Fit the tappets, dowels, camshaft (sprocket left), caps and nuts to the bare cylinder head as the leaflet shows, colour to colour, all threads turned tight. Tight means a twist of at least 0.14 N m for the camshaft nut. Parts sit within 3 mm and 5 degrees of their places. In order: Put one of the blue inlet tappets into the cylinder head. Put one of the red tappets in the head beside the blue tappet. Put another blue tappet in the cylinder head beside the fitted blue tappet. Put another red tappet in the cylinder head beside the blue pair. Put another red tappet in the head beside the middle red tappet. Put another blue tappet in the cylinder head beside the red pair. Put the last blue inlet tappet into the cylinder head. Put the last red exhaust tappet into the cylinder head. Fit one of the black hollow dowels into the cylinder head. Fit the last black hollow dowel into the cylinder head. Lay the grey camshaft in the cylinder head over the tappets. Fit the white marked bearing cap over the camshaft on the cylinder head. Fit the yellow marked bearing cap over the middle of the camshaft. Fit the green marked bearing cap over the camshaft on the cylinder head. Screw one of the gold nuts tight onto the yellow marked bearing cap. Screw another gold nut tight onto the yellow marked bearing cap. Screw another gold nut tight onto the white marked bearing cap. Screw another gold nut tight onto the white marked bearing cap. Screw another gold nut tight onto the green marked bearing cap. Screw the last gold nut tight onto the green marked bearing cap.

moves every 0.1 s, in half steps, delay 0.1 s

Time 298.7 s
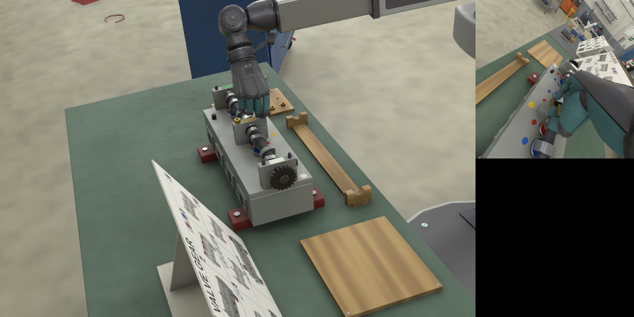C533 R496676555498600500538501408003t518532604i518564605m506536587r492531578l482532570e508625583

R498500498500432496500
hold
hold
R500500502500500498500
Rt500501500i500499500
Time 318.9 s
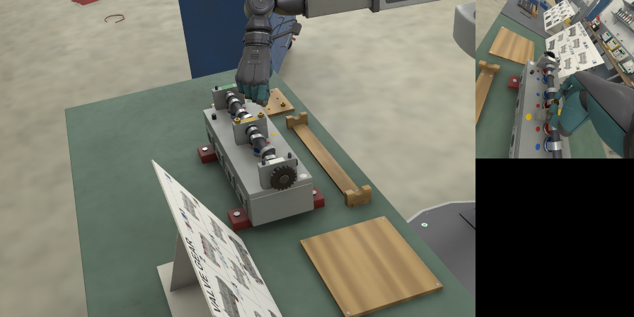C533 R499668552500600500481500402000t518537604i519561604m507533570r492529564l483531556e526618584

R494500415500464500500
R494500415498464498500
R492500416498464498500
R492500416498464500500
R494500415498464500500
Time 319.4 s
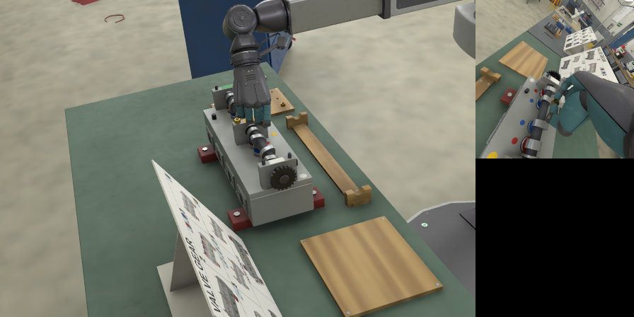C533 R498668528500600500516500401000t518537604i519561604m507533570r492529564l483531556e513618562

R494500419500464500500
R493500429500470500500
R495500443498480500500
R496508463498490500500
R498516482
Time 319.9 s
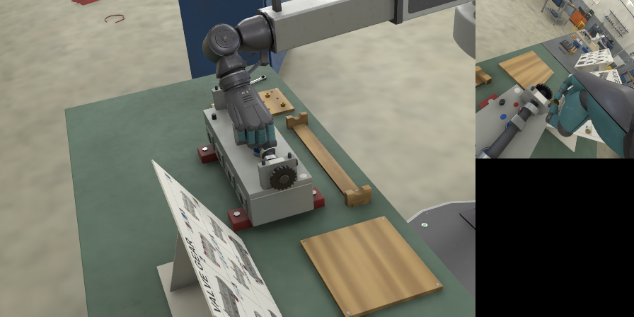C533 R496668507500600500544500410000t518537604i519561604m507533570r492529564l483531556e504618540

R499512494
hold
hold
Rt501505497i500496498
hold
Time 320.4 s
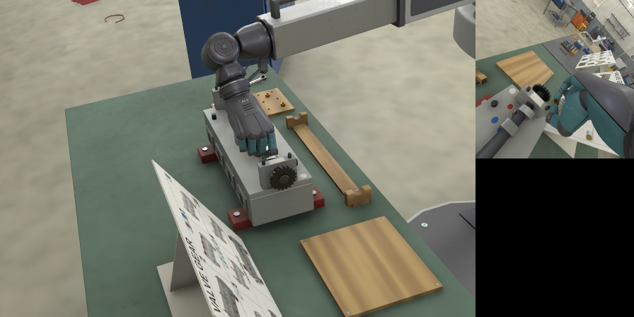C533 R496671504500600500545500411000t518537604i519561604m507533570r492529564l483531556e503620538

R500500504
R499500506
hold
hold
hold
R497506506
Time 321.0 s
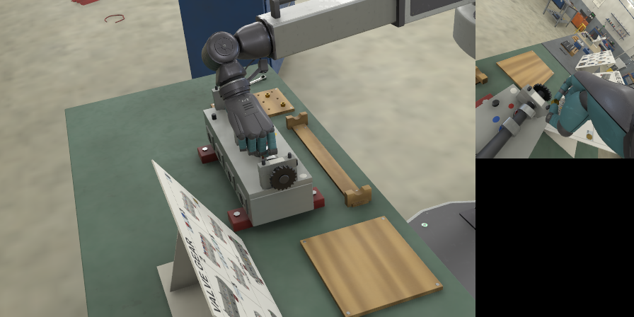C533 R496671505500600500545500411000t518537604i518561604m507533570r492529564l483531556e503620538

R495514507
R497514506
R498510502
R498506500
R498504498
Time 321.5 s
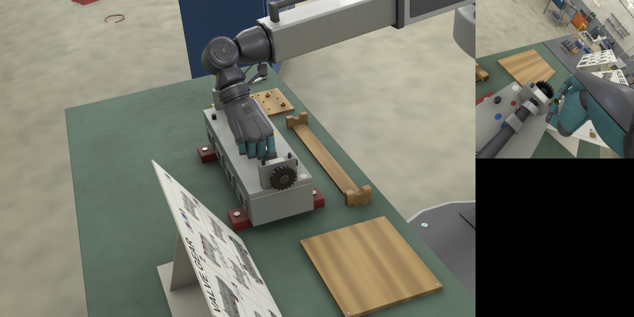C533 R496674505500600500545500411000t518537604i518561604m507533570r492529564l483531556e503623539

hold
R498502500
R500506500
R500508502
R500506502
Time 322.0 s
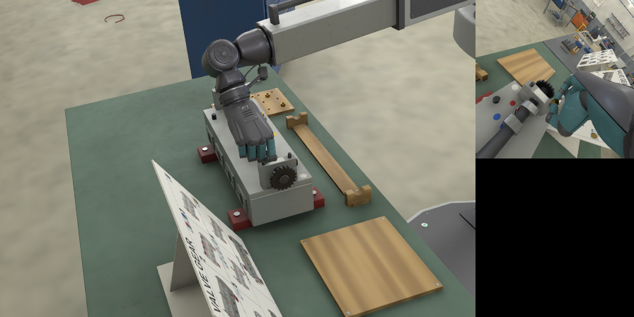C533 R496675505500600500545500411000t518537603i518561604m507533570r492529564l483531556e503624538

R498506502
hold
hold
R500500502500544500500
R500500502500588500500
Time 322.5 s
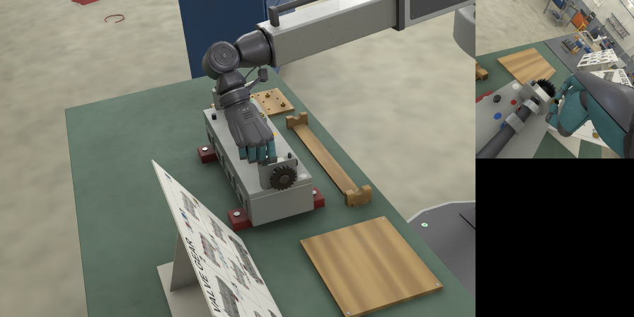C533 R496676505500600500541500409000t519537603i519561604m507533570r492529564l483531556e503625539

R500500504500604500500
R500500502500606502500
R502500502500604502500
R502500502500606502500
R500500500500604502500
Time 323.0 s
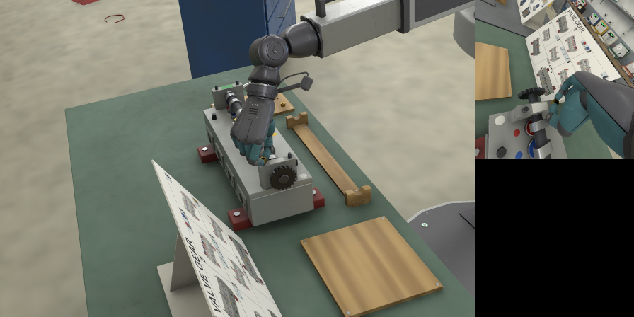C533 R496676506501600500447501415000t518537603i519561604m507533570r492529564l483531556e527625543

R500500500500604502500
R500500500502604502500
R500500498502606502500
R500500498502606502500
R498500498502604502500
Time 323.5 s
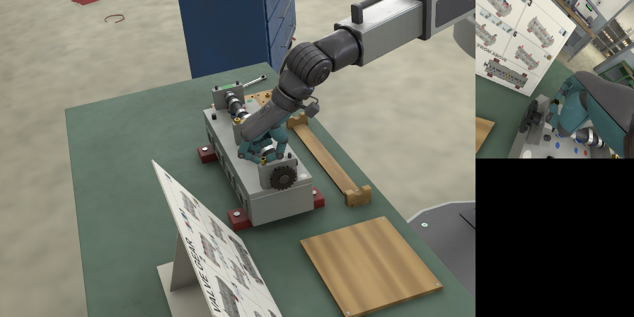C533 R497676506501600499400501499000t518537603i519561604m507533570r492529564l483531556e544625528

R498498498504606502500
R498498500504606500500
R498500498502604500500
R498500498502604498500
R496498498502606498500
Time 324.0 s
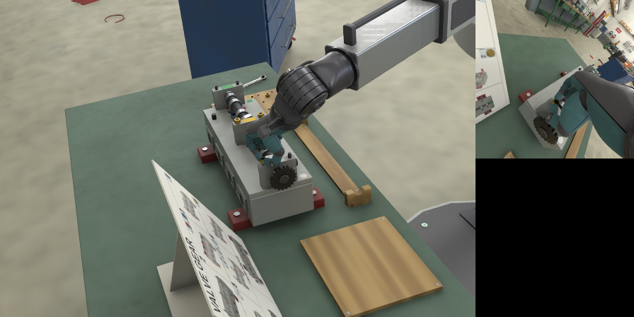C533 R498676505499600499446501584000t518537603i518561604m507533570r492529564l483531556e537625504

R496498500502598498500
R498498500502562498500
hold
hold
hold
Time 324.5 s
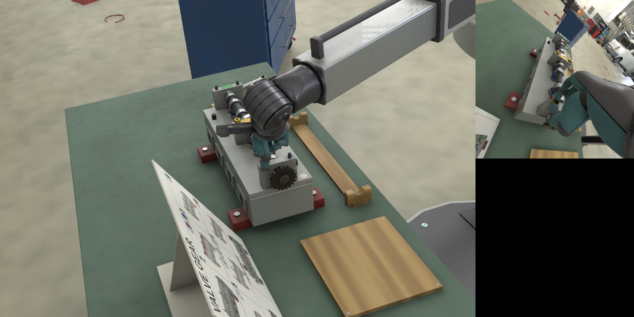C533 R498676505499600500499500600000t518537603i518561604m507533570r492529564l483531556e521625493

R498498502500498498500t500503499i500498499
R498498502500496498500t499500500i500500499r500500499
R498496502500492500500t500499500i500501500r500500499
R498496502498482500500r499500500
R500496504498448500500t501499500i500501500r499500500
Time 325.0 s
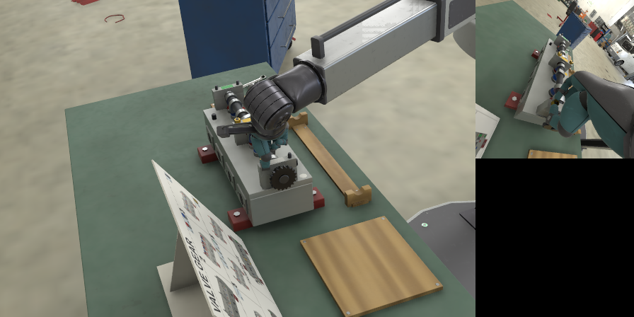C533 R497676505500600500494500600000t517536604i518562604m507533570r493529564l483531556e521625493

R500496504500412500500t501498500i500501500r500500499
R500498504500398500500t500497501i499502500r500500499
R500500504500396500500t500498499i500501500
R500500504500394502500m500500501r500500501l500500501
R500500504500392502500t500500499
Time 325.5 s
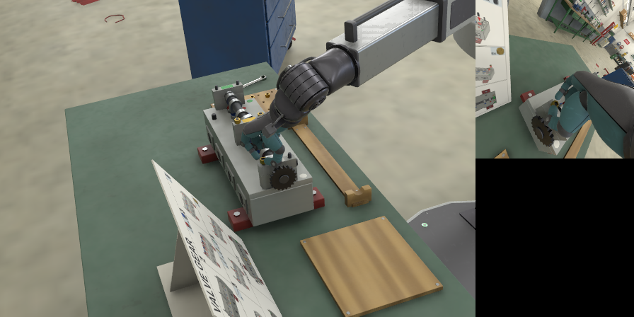C533 R497676505501600500421501561000t518533604i518564604m507533570r492529564l483531556e538624505

R498500504498394500500t500499500m500501508r499501507l500499505
R498500504498396500500t500499501m500502509l500500509
R498500504498396502500m500502509l500500506
R496500503496394500500m499503506r500501503l500501508
R494500503496394500500m500501503r500501503l500501506
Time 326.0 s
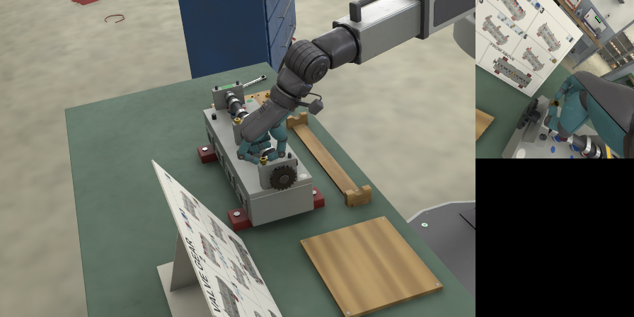C533 R497676506501600502406501466002t518532604i518564604m507534580r492530572l483531563e543624529

R494498501496394500500m500501503r500501503l500501506
R496500500498394498500m500501503r500501503l500501502
R496500500498394498500r500500502l500501502
R498500500496394498500m500501502r500500502l500501502
R498500500496394498500m500500502
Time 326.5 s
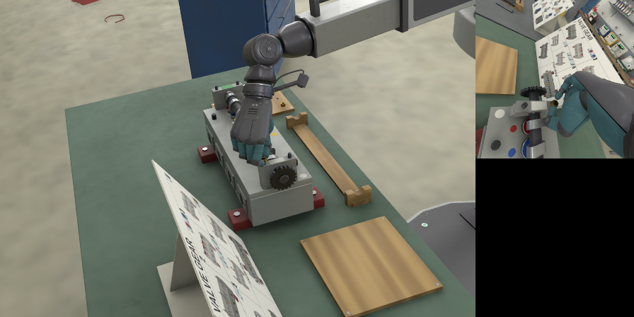C533 R496676505499600502478501402003t518532604i518564604m506536584r492531577l482532569e524624543

R498502498499394496500
R498502498500396496500m500500502
R498502498500394496500
R498500500500402496500
R498500500500438496500
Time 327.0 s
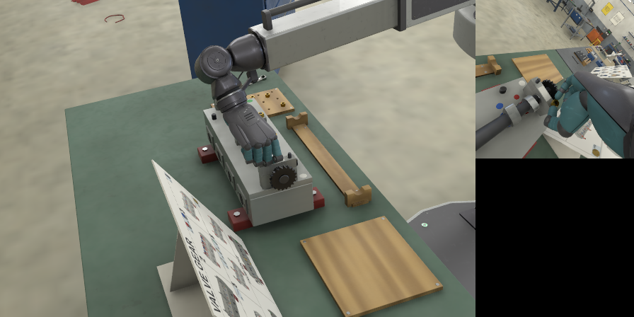C533 R496676505499600500571501429003t518532604i518564604m507536586r492531578l482532570e499625534

hold
hold
hold
Rt499503500i500497500
R500500502500504500500t499505500i500496500
R500498502500510500500i500496500
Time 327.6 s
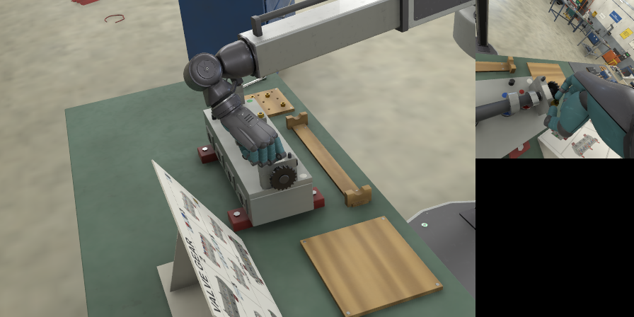C533 R496676504500600500582500443002t518533604i518564604m507536587r492531578l482532570e494625528

R500498502500518500500t500502500i500495499
R500500504500552500500t501499499i501499499
R500500504500588500500t501501498i501497498m500499498r500499497l501500499
R500500504498602502500t501504497i501495497m500498496r500499496l501499496
R499500506498606502500t501506497m500498496r500499496l502499496
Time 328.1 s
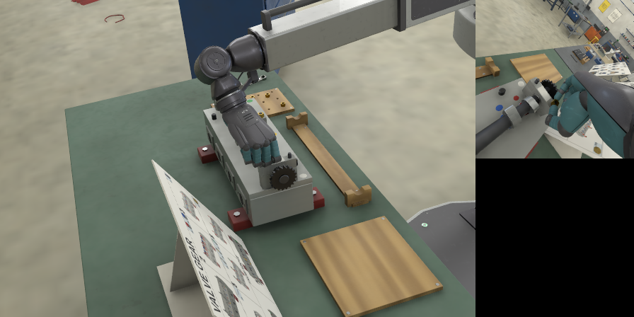C533 R496676505500600501553501415000t517534604i519560604m507536586r492531578l482532570e501625536

R499498506500606502500t501507497i501494497m500498496r500499496l502499496
R501498504500604502500m500498496r500499496l502500496
R501498504498604502500m500498496r500499496l501499496
R501498504500606504500i501493497m500499496r500499496l501499496
R502498502500606504500m500499496r500499496l500499496
